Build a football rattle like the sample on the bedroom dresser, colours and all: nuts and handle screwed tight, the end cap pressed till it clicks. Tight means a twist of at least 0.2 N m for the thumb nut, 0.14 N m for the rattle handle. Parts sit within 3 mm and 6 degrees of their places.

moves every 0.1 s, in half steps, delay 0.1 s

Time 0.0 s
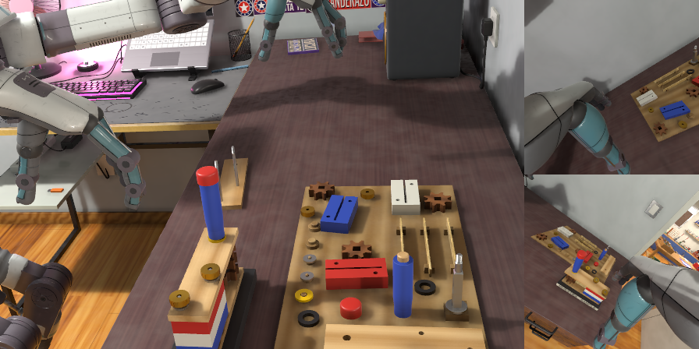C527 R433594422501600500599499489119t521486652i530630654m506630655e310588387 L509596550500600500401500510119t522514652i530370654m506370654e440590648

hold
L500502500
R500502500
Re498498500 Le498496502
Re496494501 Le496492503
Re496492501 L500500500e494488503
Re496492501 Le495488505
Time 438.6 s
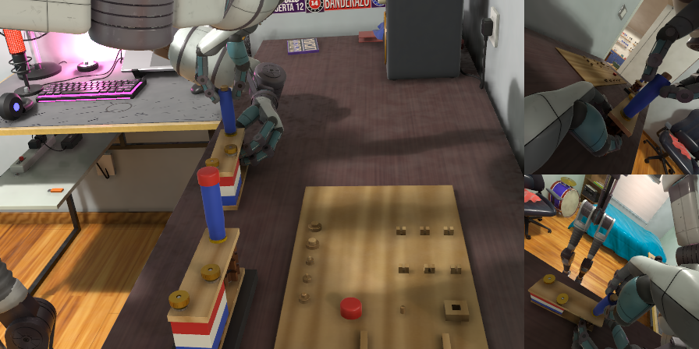C527 R470617564500600499402500519019t520538653i534579654m509575654e451549466 L470653566432538437432498573038t522472653i529415654m506413654e393588646

R500498498502584502500
R499498496502584502500
R498500498502584500500m499493498e488498405
R498500498502584500500
R498498498502582500500e491472420
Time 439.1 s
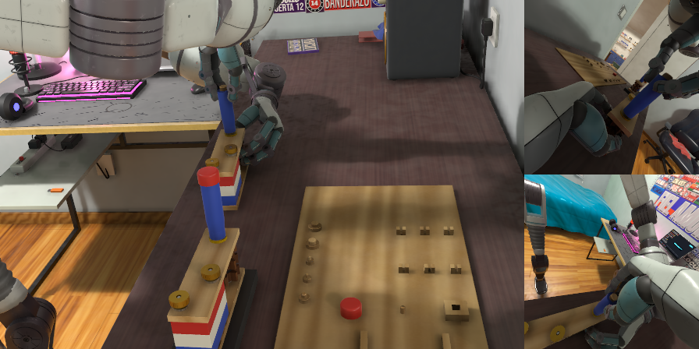C527 R470617564500600499438501579018t521538653i534578654m509574654e449550444 L470653566432538437432498573038t522472653i530415654m506413654e393588646

R498500498504578499500
R500500498504572499500
R498500498502568500500
R498500498500566500500e495478472
R496500501500566498500
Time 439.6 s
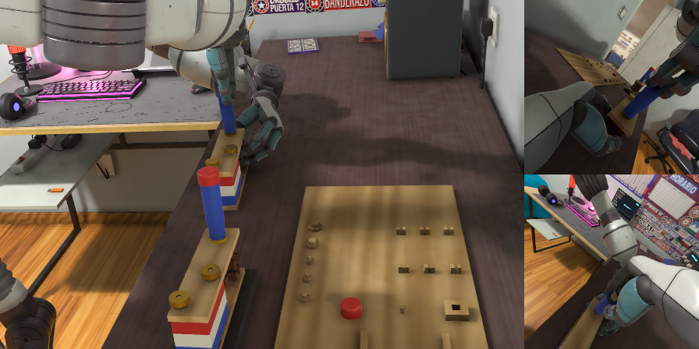C527 R470617563499600500499500600018t521538653i534578654m508574654e448542430 L470653566432538437432498573038t522472653i530415654m506413654e393588646

R498500500502566498500
R498500500500568498500t504515496m500495498
R498500500500572498500
R498500502498578498500
R498500502498582498500 Li501509498m499506498
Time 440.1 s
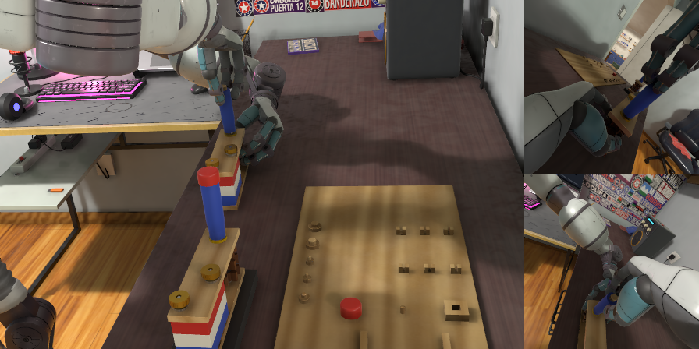C527 R470617563499600500554500584018t521538653i534578654m508574654e447545428 L470653566432538437432499573038t521472653i530415654m506413654e393588645

R498500502498584498500e504540550
R498500502498582498500
R500500502497582496500e508530574
R498500502496584499500
R498498502496584499500e503530591
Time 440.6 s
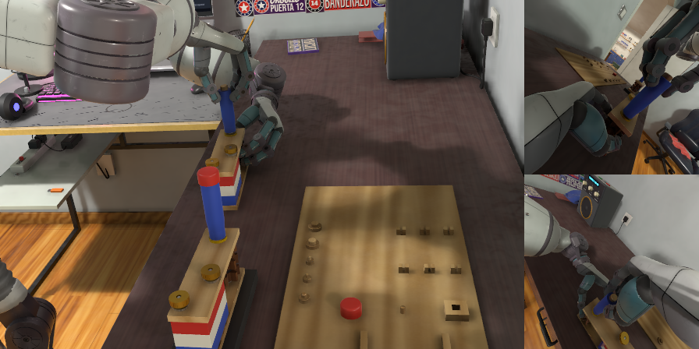C527 R470617563499600502596501529018t521538653i534578654m508573654e447556439 L470653566432538437432498573038t521472653i531415654m506413654e393588646

R499498504496564499500
R498498502496532499500
hold
hold
Rt503512497i498493498m500497499
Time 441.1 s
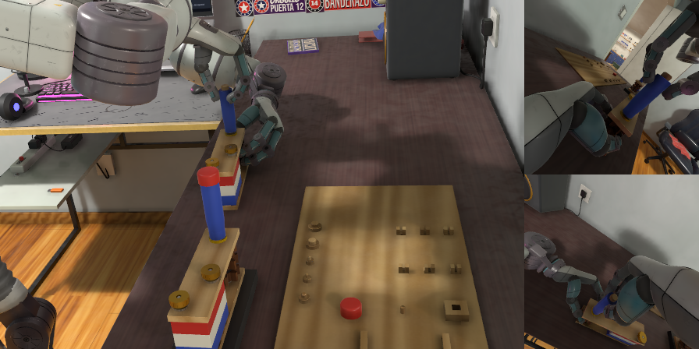C527 R470617564499600501599501486018t521538653i534578654m508573654e447561452 L470653566432538437432498573038t522472653i531415654m506413654e393588646

Rt503510498i498494498m500498499
hold
hold
R500498502
hold
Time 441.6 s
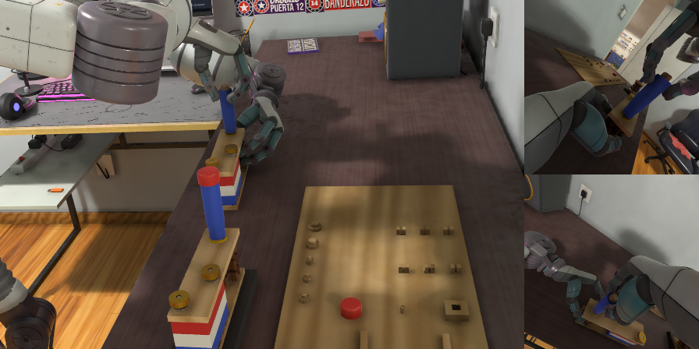C527 R470617564499600500599501486018t521538653i534579654m508574654e447561452 L470653566432538437432498573038t522472653i531415654m505413654e393588646

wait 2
Rt501505499i499497499m500499499
R500498500500498500500t500499500i500501500m500501500
R500498500500492500500
R500498500500484500500t500499500m500501500
R500500500500474500500i500501500m500501500
R500500498502462500500t500499500i500502500m500502500e503480461
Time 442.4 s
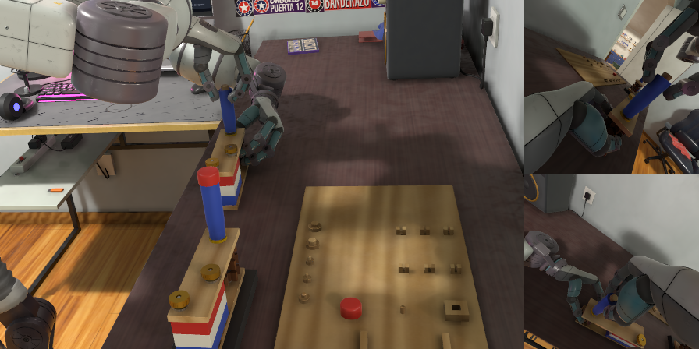C527 R470617564499600500600501491022t521536653i533580655m508575654e447560451 L470653566432538437432498573038t521472653i531415654m505413654e393588646

R500500498502444500500t500495500i500505500m500506500
R500500498502428500500t500491500i500508500m500513500
R500500498502418502500t500491499i500507500m501514500e493466424
R502500498502416502500t500495500i500504500m501508500
R502498498502416502500t500499500i500501500m500501500e495458438
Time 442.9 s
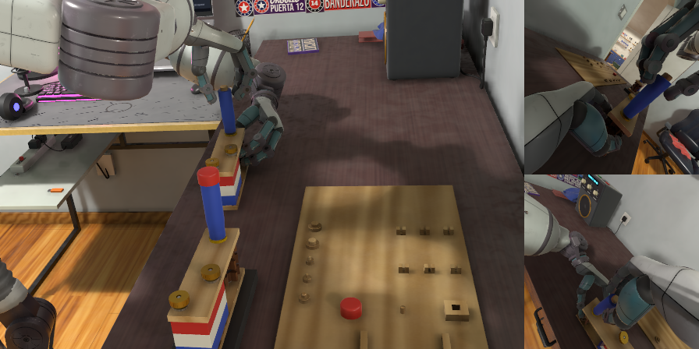C527 R470617564500600499591500541039t521528653i534588655m509587654e447554438 L470653566432538437432498573038t522472653i531415654m505413654e393588646

R502500498504418501500i500499500m500498500
R502500498504420501500
R502500500503422504500e505440483
R502500500503428504500e510434500
R504496501502434502500
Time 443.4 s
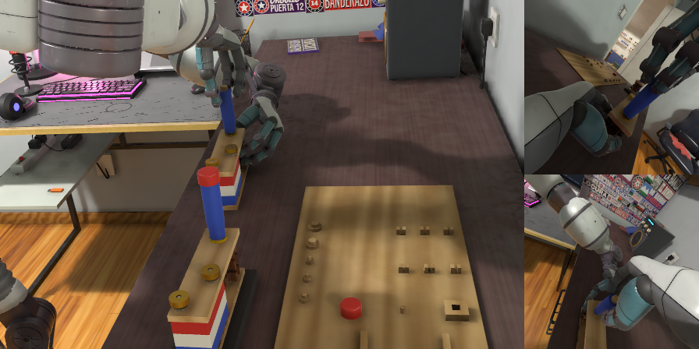C527 R469618564501600499543501590041t521527653i533588654m509588654e448543428 L470653566432538437432498573038t522472653i531415654m505413654e393588646

R502500500502438502500
R502500500502438502500
R502500500503436504500e493572517
R500500502501432504500e491592532
R500502500498424502500
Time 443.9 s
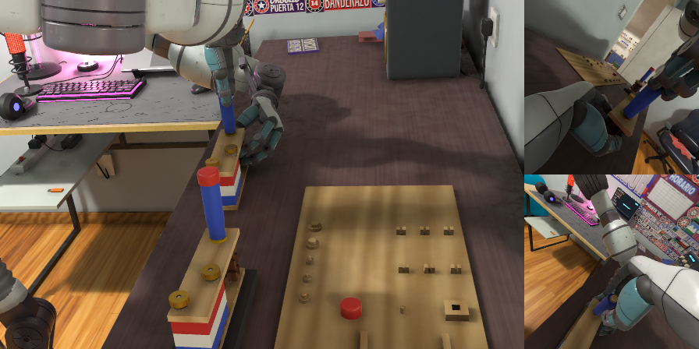C527 R470617564501600500489500599041t521527653i533588654m509588654e448542431 L470653566432538437432498573038t522472653i531415654m505413654e393588646

R500500502500418500500
R500500502500416500500
R498502502498416502500e511506589
R498500502496416501500
R498500502496416501500
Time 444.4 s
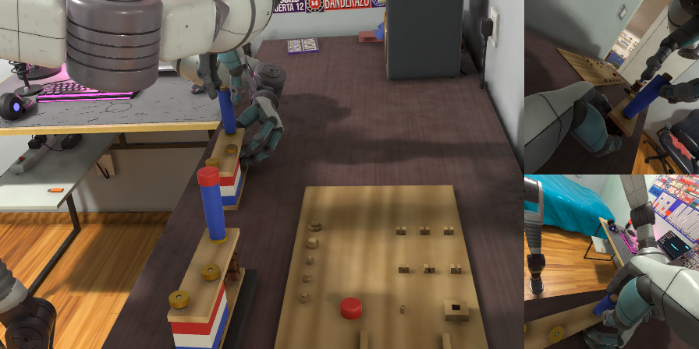C527 R470617564500600501428499570041t521527653i533588654m509588654e449553446 L470653566432538437432498573038t522472653i531415654m505413654e393588646

R498500502498416500500e507484598
R500500500498416500500
R500500500498416498500
R498500500496416499500e499476589
R498500502496416499500
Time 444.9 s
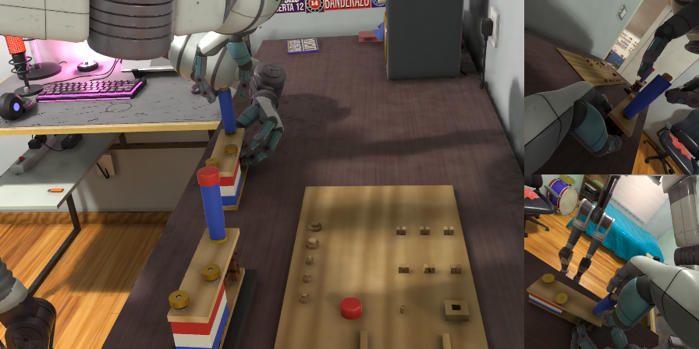C527 R470617564500600502400500505041t521527653i533588654m509588654e450550469 L470653566432538437432498573038t522472653i531415654m505413654e393588645

R498498502496424499500
R498500500496440501500e498480549
R500500498496462501500
R502500498498482498500
hold
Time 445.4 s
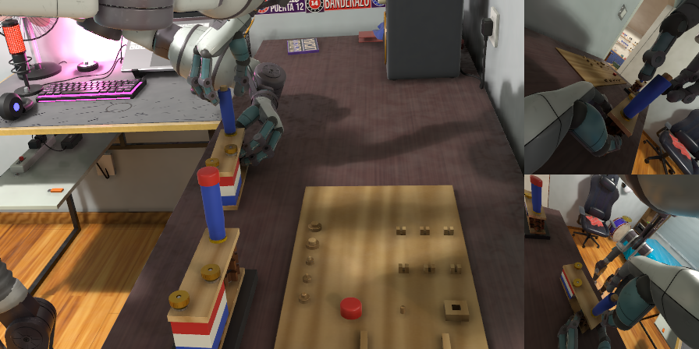C527 R470617564499600501413499451041t521527653i533588654m509588654e449545483 L470653566432538437432498573038t522472653i531415654m505413654e393588646

hold
hold
hold
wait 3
R500502498
hold
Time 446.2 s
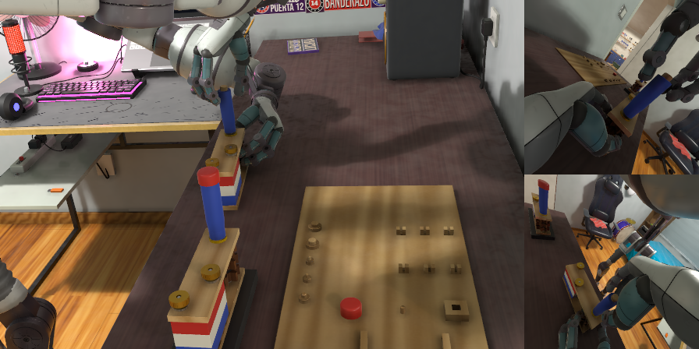C527 R470617564500600500414500449041t521527653i533588654m509588654e449545483 L470653566432538437432498573038t522472653i531415654m505413654e393588646

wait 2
Rt500502500i500499500m500499500
R498500500500502500500t500506500i500495500m500495500
hold
Rt500505500i500495500m500495500
R500500500500502500500t500505500i500495500m500495500
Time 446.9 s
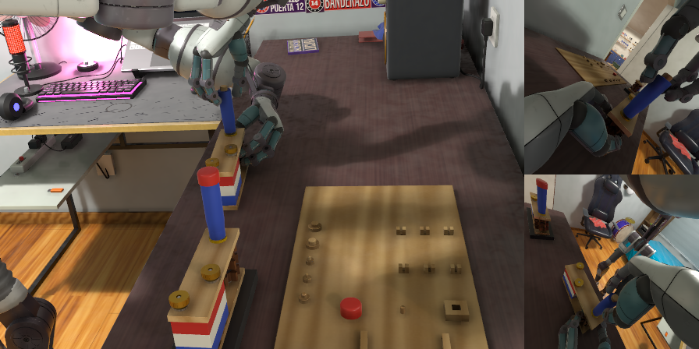C527 R470617564500600500414500449031t521532653i533584655m509584654e449545483 L470653566432538437432498573038t522472653i531415654m505413654e393588646

Rt500504500i500495500m500495500
Rt500504500i500495500m500495500
R500500500500502500500t500505500i500495500m500495500
R500498500500510500500t500500499i500501500m500495500
R500500500500520500500t500503499i500498499m500499499
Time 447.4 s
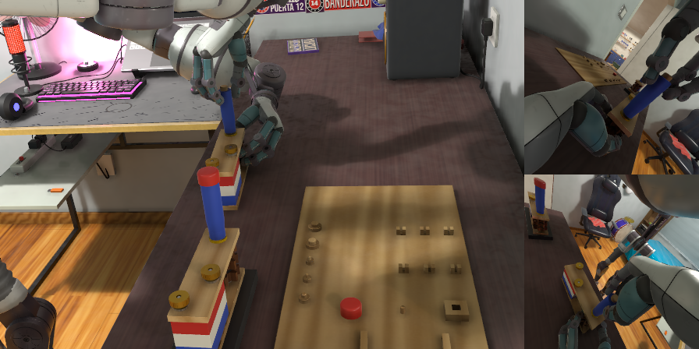C527 R470617564500600500413500451021t521536654i534578655m509578655e449545482 L470653566432538437432498573038t522472653i531415654m505413654e393588646

R500500500500544500500t501509497i499496498m500497498e502510473
R502500500500566500500t501513497i499494498m500497498
R502500498500580500500t502513497i499494499
R500502498502582502500t502513497i499493498m499495498e503524422
R500500498502584502500t503514497i499492498m499494498
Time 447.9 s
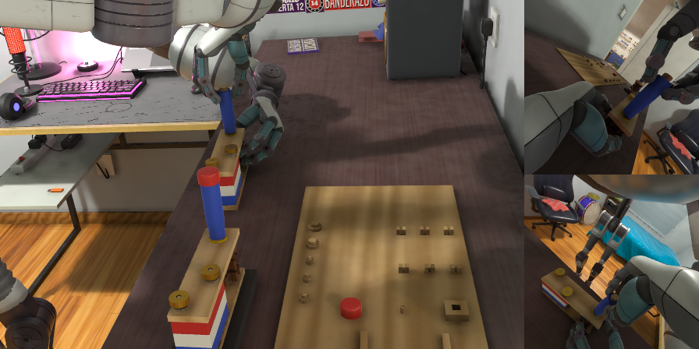C527 R470617564500600499400500497019t520538653i534578655m509577654e450549474 L470653566432538437432498573038t522472653i531415654m505413654e393588646

R500500500502584502500t503514496e499516409
R500500500502584502500
R500500498502584500500t503514496i498492498
R500500498502584500500e491508402
R500500498502584500500
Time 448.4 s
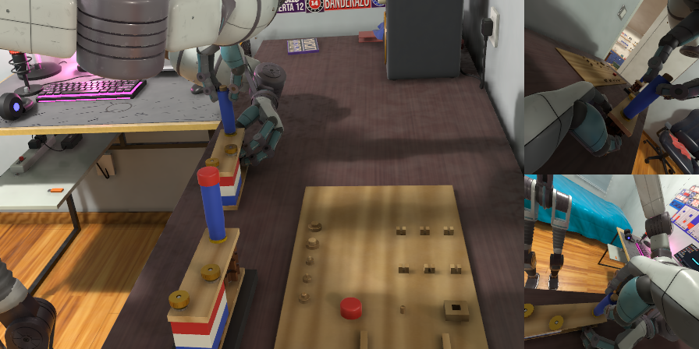C527 R470617564500600499423501564018t521538653i534578655m508576654e449553453 L470653566432538437432498573038t522472653i531415654m505413654e393588646

R500500498502582500500e489488413
R500500498502582500500
R498500500502580500500
R498500500504576499500e493466446
R498500498502570498500e495472458
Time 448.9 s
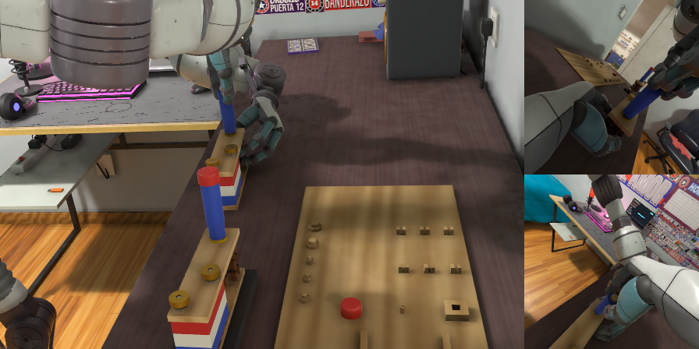C527 R470617564499600499482501598018t521538653i534578655m508576654e448549434 L470653566432538437432498573038t521472653i531415654m505412654e393588646

R498500498502568498500
R496502501502568500500e494506479
R500500500500568498500
R498500500500568498500
R498500502500572498500
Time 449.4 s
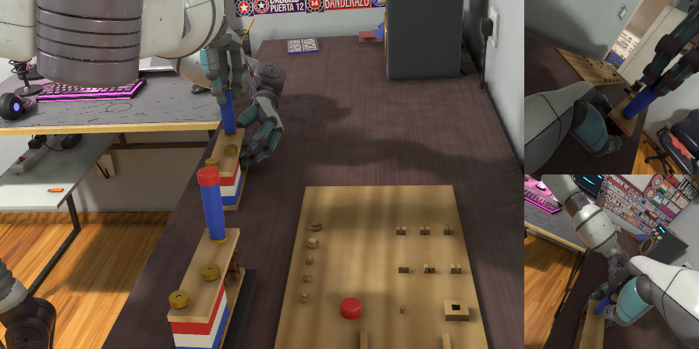C527 R470617564499600500540501592018t521538653i534578655m508576654e447547427 L470653566432538437432498573038t521472653i531415654m505412654e393588646

R498500500500578498500
R498500502498582498500e499542541
R498500502498584498500
R498500502496584499500e506532570
R498502502496584499500 Lt503484497i499509498m501507497
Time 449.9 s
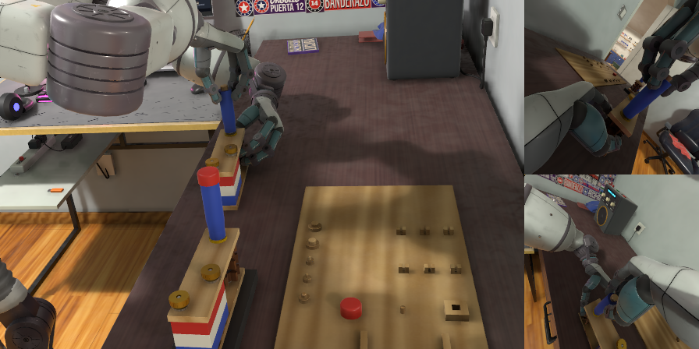C527 R470617564498600502589501546018t521538653i534578655m508576654e445557433 L470653566432538437432498573038t521472653i531415654m505412654e393588646

R498500502496584499500e507530586
R498500502496582499500
R498500502496558499500
R498500502
R500500500496506499500
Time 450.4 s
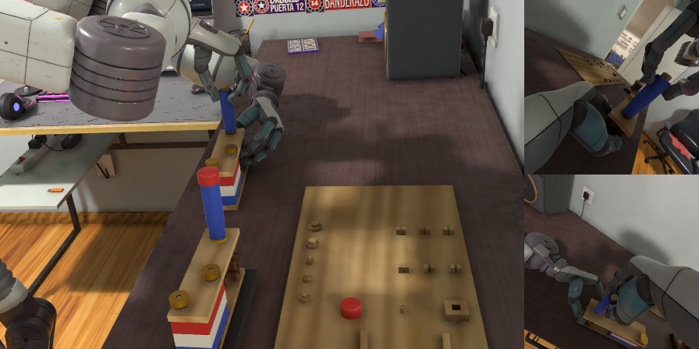C527 R470618564499600502599501486018t521538653i534578655m508576654e446565451 L470653566432538437432498573038t522472653i530415654m506413654e393588646

Rt503513497m500497499
Rt502510498i499493498m501498500
Rt501506499i499496499m500499500
Rt500501500i500499500
R500500500500496502500t500500499i500501500m499500500
